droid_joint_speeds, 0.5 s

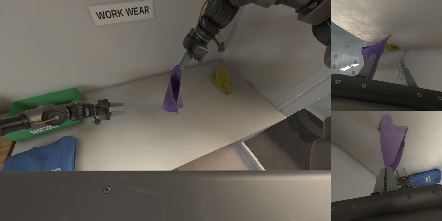R joints 111 25 -90 96 -70 22 74, 550 -70 381, 8 42 -90, -99 -8 -13, 2. L joints 60 69 -95 109 -5 20 57, 486 245 149, 34 -86 -37, 93 37 0, 50. Torso joints 763. Base. Head 0 56. Camera 122 0 667, 56 0 -83, 0 -100 0

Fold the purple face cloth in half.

[-0.02, -0.13, 0.12, 0.00, 0.04, -0.05, 0.29, 0.96, 0.00, 0.00, 0.00, 0.00, 0.00, 0.00, 0.00, 0.54, 0.000, 0.000, 0.000, 0.000, 0.00, 0.00]
